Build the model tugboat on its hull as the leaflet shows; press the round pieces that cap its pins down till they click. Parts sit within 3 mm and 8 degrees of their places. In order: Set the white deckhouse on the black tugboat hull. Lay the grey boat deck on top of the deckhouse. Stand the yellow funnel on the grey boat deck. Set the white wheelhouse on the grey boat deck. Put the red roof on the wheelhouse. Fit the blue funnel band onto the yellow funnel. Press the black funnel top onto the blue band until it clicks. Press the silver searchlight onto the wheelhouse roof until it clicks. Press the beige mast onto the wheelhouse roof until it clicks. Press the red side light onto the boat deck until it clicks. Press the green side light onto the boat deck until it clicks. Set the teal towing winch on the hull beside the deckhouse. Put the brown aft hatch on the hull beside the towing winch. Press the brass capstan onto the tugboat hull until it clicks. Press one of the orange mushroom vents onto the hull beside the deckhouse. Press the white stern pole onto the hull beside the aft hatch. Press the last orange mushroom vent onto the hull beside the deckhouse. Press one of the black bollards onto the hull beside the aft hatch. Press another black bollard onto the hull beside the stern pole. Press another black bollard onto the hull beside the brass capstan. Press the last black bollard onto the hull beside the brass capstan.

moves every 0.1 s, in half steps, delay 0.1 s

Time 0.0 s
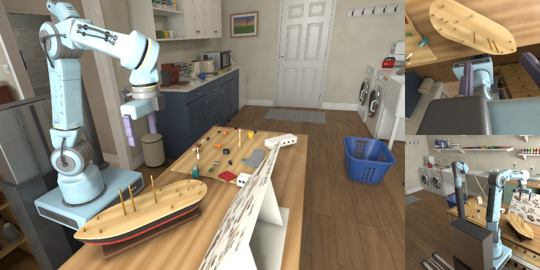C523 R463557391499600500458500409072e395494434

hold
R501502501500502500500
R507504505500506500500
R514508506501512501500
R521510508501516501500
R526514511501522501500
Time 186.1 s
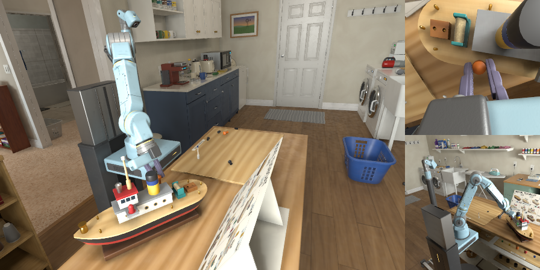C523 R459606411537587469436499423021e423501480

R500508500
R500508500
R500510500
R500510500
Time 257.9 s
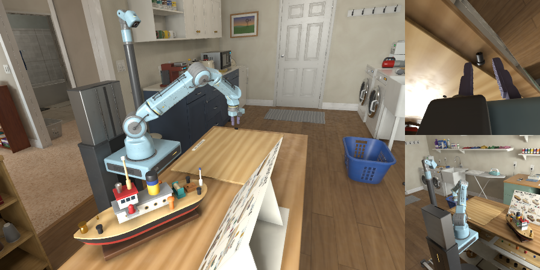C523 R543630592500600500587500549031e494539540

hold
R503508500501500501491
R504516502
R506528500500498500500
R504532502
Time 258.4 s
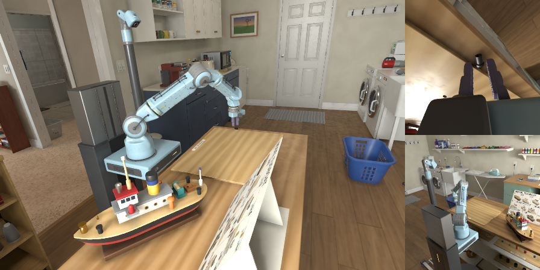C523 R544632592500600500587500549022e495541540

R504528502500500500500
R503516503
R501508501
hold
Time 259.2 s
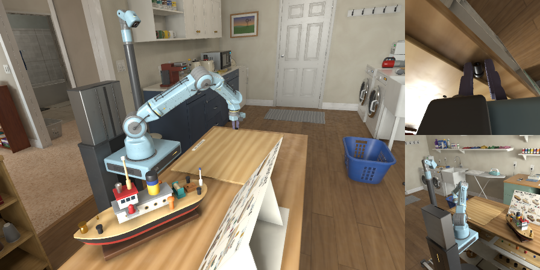C523 R544638592500600500587500550015e497544541

hold
hold
hold
hold
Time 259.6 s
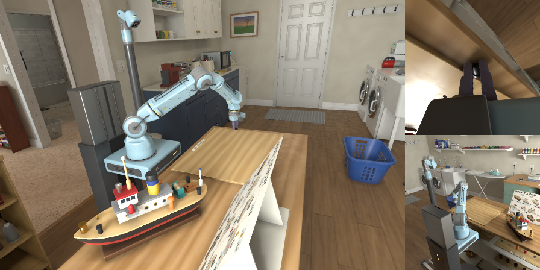C523 R544638592500600500587500550011e496544541

hold
R500490500
R499478499
R498466489500504500500
R497460476500510500500
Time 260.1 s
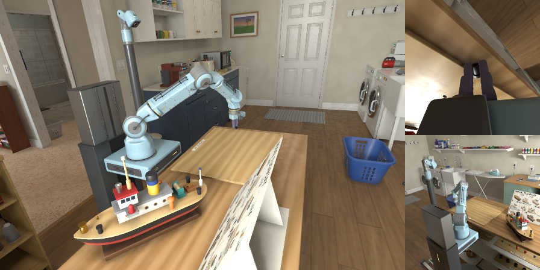C523 R544635592500600500587500550011e496543541

R494458454500520500500
R490460437500528500500
R488466423500534500500
R487470413500536500500
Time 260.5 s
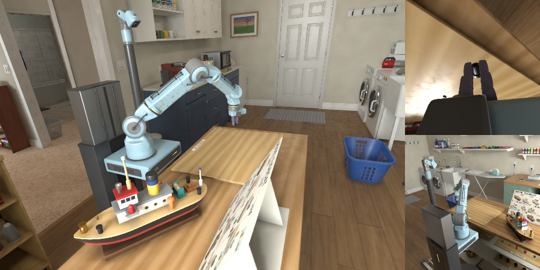C523 R542626581500600500594500534011e492534534

R487474410500538503500
R488478411500538503500
R488484411500538500500
R485486411500538500500
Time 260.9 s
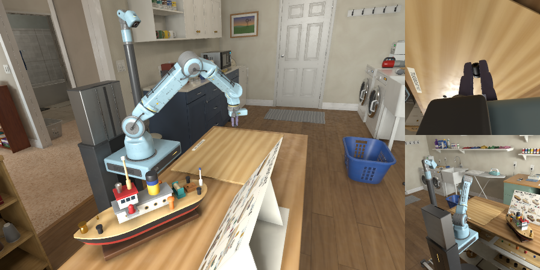C523 R539621562500600500600500506011e485525523

R485490411500536500500
R488492411499536501500
R487494410499538501500
R487496410500538500500
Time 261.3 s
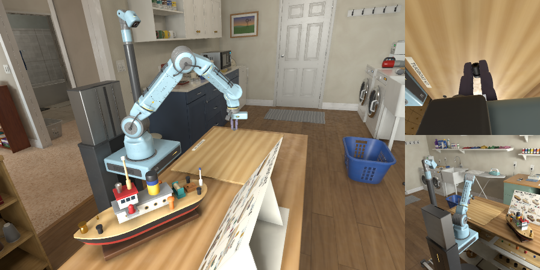C523 R536618542500600500597500478011e478518514

R487500413500538500500
R487502413500538500500
R487506413500536500500
R486508408500536500500
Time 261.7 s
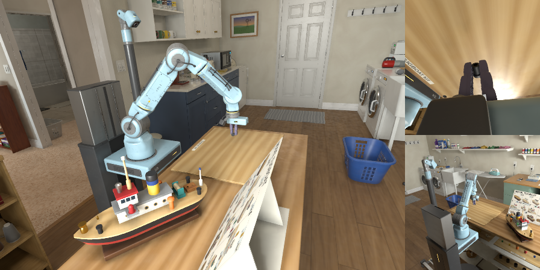C523 R533618523500600500587500451011e473515507

R487512410500538500500
R488516414500536500500
R489522421499534501500
R490526429499530501500
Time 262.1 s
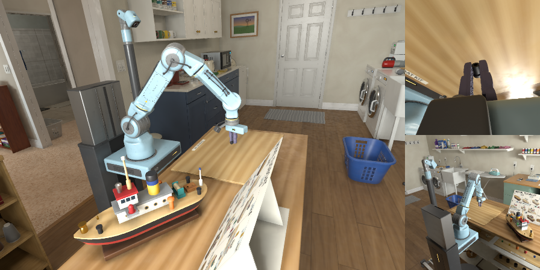C523 R530621504500600500570500429011e470514500

R492528446500524500500
R494530460500516500500
R497528479500508500500
R500520494
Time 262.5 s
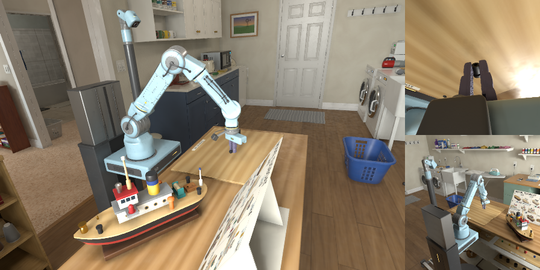C523 R528628493500600500558500419011e472517495

R499510501
hold
R500500500
hold
R500502500
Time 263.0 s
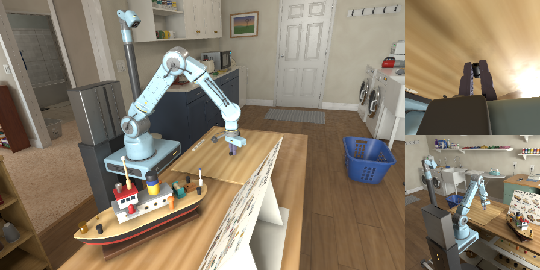C523 R528630493500600500558500418011e473518494

R500512500
R500522500
R500522500
R500518500
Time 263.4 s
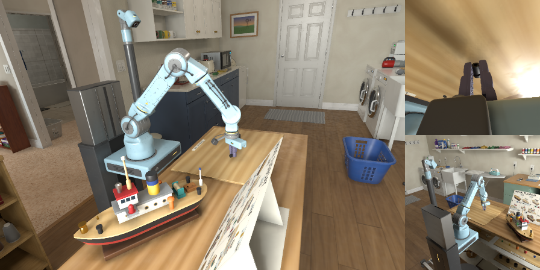C523 R528633493500600500558500418011e474519494

R500512500
R500508500
R500504500
hold
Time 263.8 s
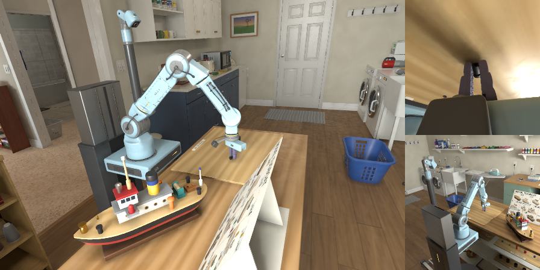C523 R528635493500600500558500418011e476521493

hold
R500500500500502500510
hold
hold
hold
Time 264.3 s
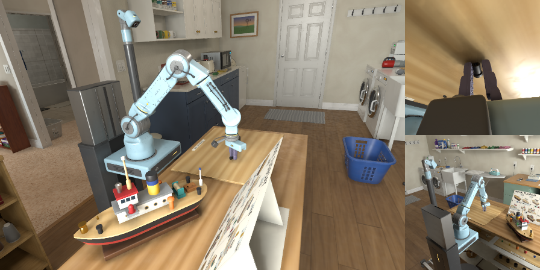C523 R528635493500600500557500418021e476521493

R500498500
R499490501
R497480503
R496466501502500496500
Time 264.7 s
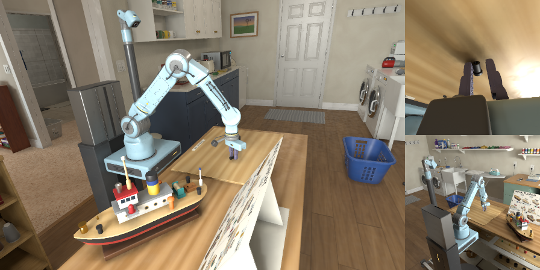C523 R528634493500600500557500418021e476520494

R494458500506498492512
R489460499509498486500
R485474498512500481500
R486492496514500482500
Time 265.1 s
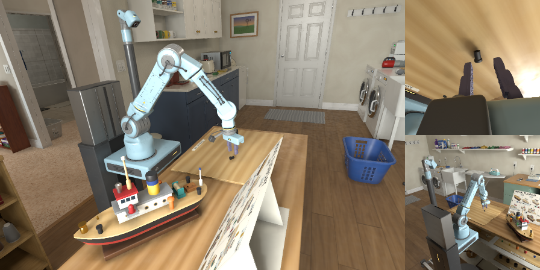C523 R526626493508600505558500418033e468515492

R489506497511500485500
R496516501506500492500
R500518503
R500512500501500499500
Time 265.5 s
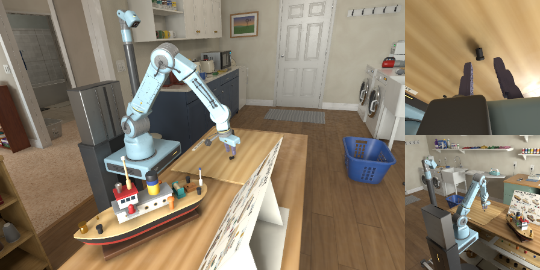C523 R524627493517598512558500418033e463514486

hold
hold
hold
R503508500500502500500
R506516500499504501500
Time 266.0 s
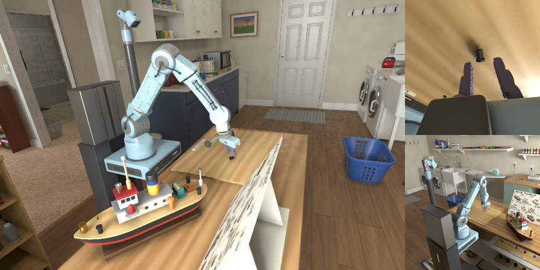C523 R524628493517598512558500418033e464515485

R507526499500504503500
R507530499
R504526496500502500500
R503518497
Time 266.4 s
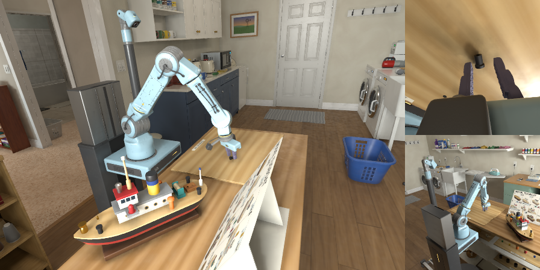C523 R525633493516598512556501417033e468518485

hold
hold
R501500501500500500467
hold
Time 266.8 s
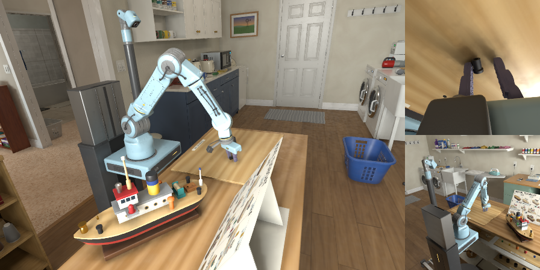C523 R526636492517598511555500417033e470519485

hold
hold
hold
hold
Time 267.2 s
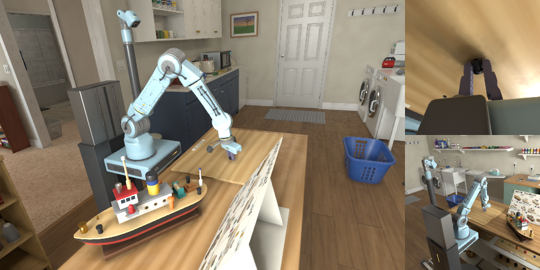C523 R526636493517598511555500417016e470519485

hold
hold
R499490499
R497478497500502500500
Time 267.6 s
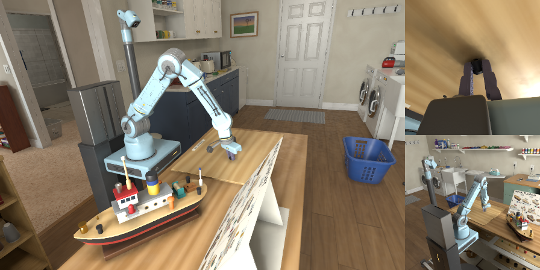C523 R526636493517598511555500417015e470519485

R493462493499506501500
R488450487498510504500
R477438477498518507500
R471430470495526510500
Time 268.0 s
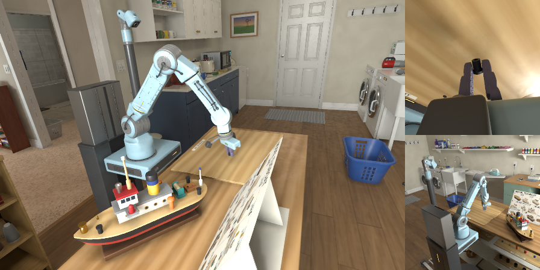C523 R524627490515598510550501414015e462512488

R465428464494532511500
R463428461495534512500
R460434461496534514500
R458440459498534515500
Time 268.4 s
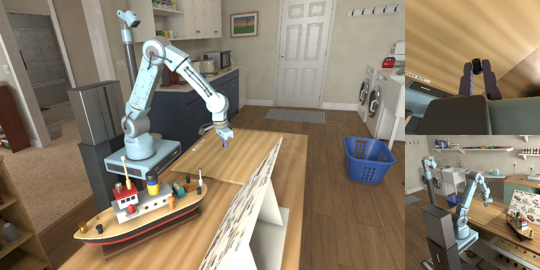C523 R517613484510599504531500405015e454506493

R458446459498534515500
R460450458498536515500
R460454461499536514500
R460458461500534516500
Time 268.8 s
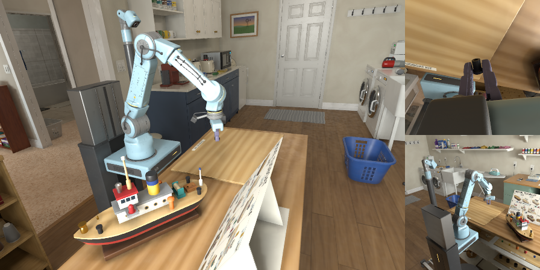C523 R508600475499600500505500400015e446501497

R458460459500534516500
R461464462502534514500
R460466464505536514500
R460468461505536514500
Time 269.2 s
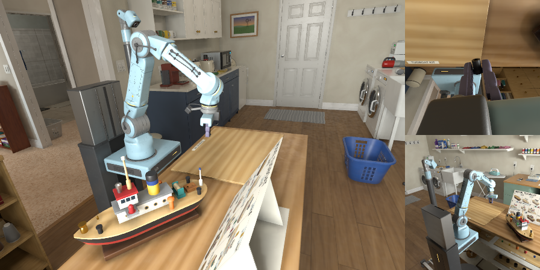C523 R499591467489599503478500402015e442499498

R460470461505534514500
R458472462506536513500
R458474462508536512500
R461476462508534512500
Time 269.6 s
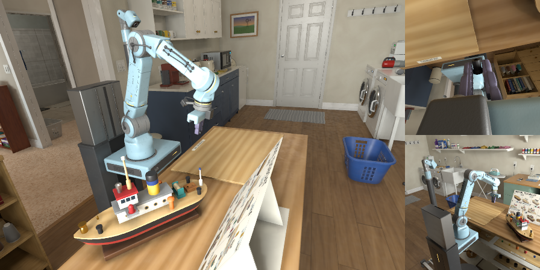C523 R490584458481598511453500412015e440499496

R462478464508534512500
R461480465511536512500
R460482464511536512500
R462482464511534509500
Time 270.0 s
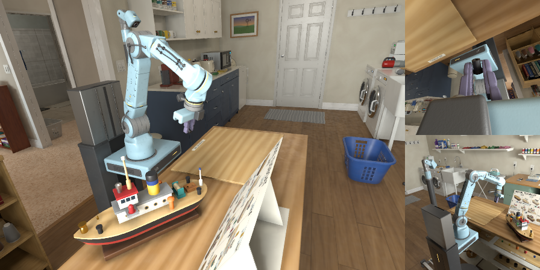C523 R481579451477594523431501428015e439500492

R462484464511534509500
R462486464511534509500
R464486462512536508500
R464488465514536506500
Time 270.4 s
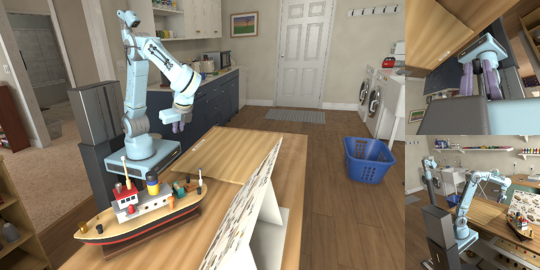C523 R473576443478590537414500449015e439502486

R464490465514536504500
R465490464514534504500
R464490462514534504500
R464492462514536504500
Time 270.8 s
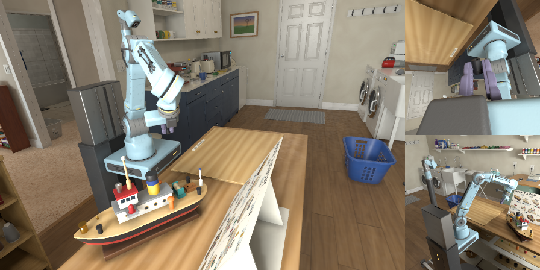C523 R465573435487585550404501474015e437504479

R464494462514536501500
R465496464514534501500
R467498463514534501500
R467498463514536498500
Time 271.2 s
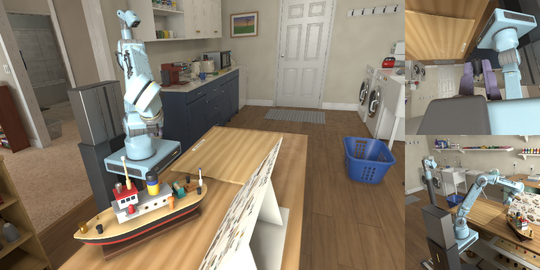C523 R458571427500579561400500500015e434508471

R467498463514536498500
R465500461514536498500
R468502461514534495500
R465504461513536494500
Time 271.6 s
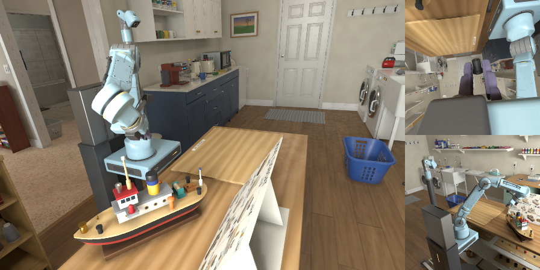C523 R450571419519572566404500527015e430512463

R467504460513536494500
R468504461513534494500
R467506460512534492500
R467508460510536491500
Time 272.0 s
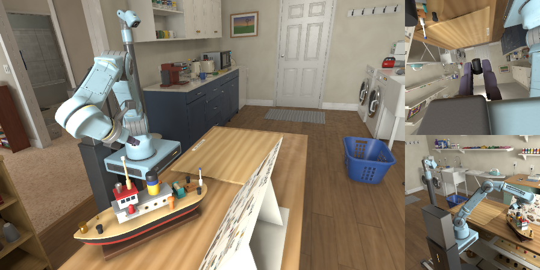C523 R443572410540564566414500552015e424516455

R468510458510536491500
R468510458510536491500
R468512458509534489500e463520477
R467514457509536489500e462520478
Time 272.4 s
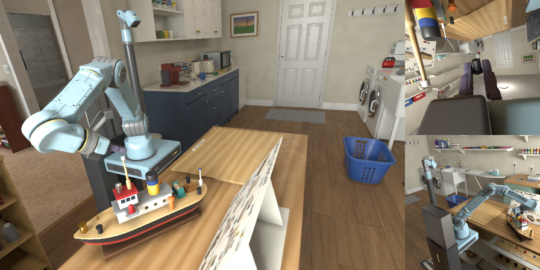C523 R435574400563555555434500575015e416522448

R464518457508536488500e467522478
R466518455506536486500e470520478
R466520455506536486500e474522480
R466524455505536488500
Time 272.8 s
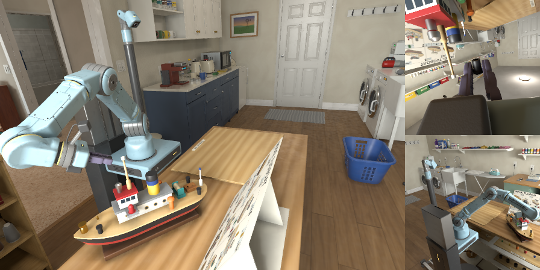C523 R429577391579546541453500588015e410526444

R467530457505534488500
R466534455505534488500
R468550461502530487500
R475568469502526490500
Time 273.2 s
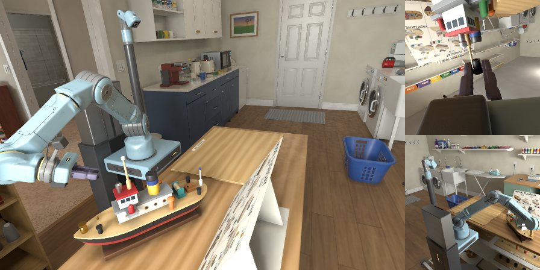C523 R421584382591537520478500598015e407532439

R486578481500516494500
R496580493
R500570500
R501554501
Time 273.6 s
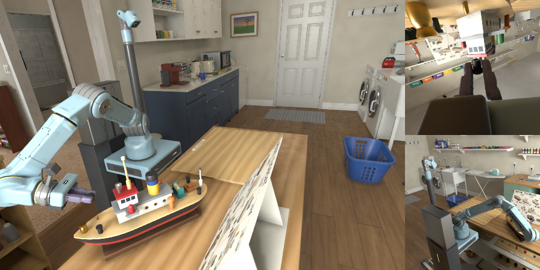C523 R417600377594532509490501600015e406542433

R501538501
R501526499
R500512500
hold
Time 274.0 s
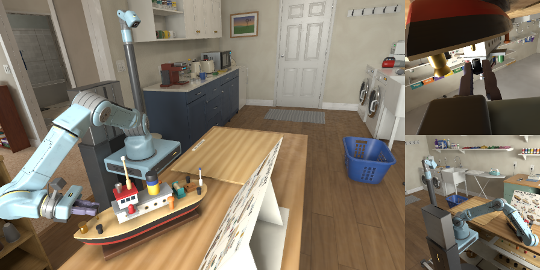C523 R418609377594532509490501600015e406547430

hold
hold
R500506500503500500500
R499510499
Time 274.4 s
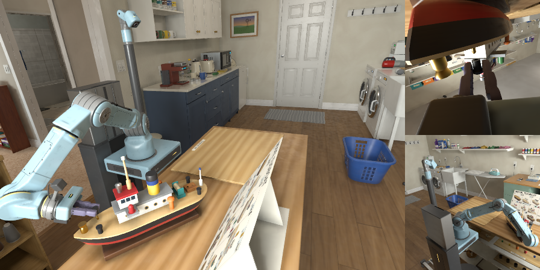C523 R417609377594533509490500600015e406547430

R499510499
R499508499501500499500
R500508500
R500510500
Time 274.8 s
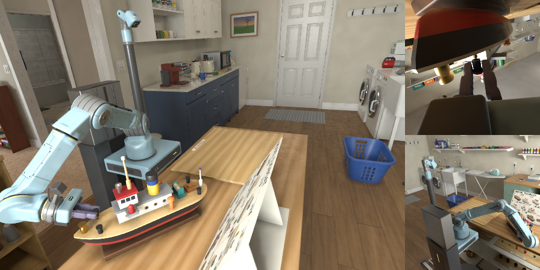C523 R417612377594532510490499600015e406549429

R500510500
R500512500
R501514501499500501500
R501514501e513508497
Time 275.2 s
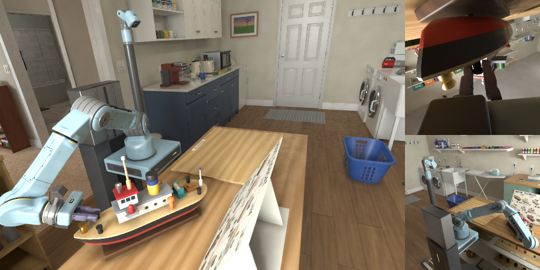C523 R417614377594532510490499600015e406550428

R503512500498500504500
R503516500
hold
hold
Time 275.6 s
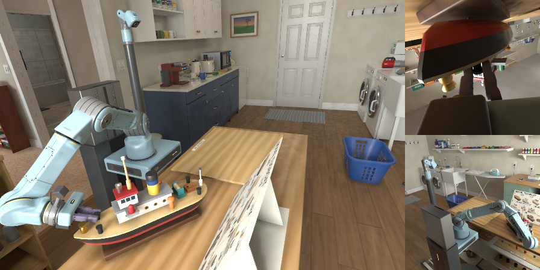C523 R417614377594533509491500600015e407551428

hold
R503508500
R501504501500500500500
R501500501
R501498501
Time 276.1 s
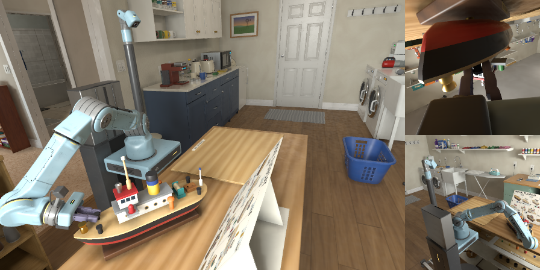C523 R417614377594532509491500600015e407551428

hold
hold
R501498501501500499510
hold
hold
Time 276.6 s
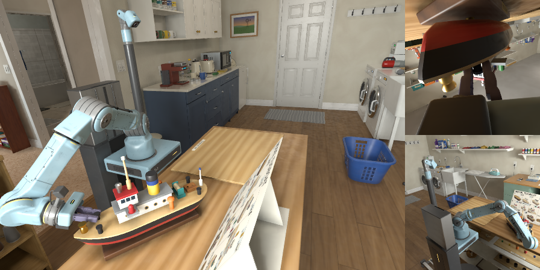C523 R417614377594533509491500600016e407551428

hold
R499494501
R493488498
R486478496
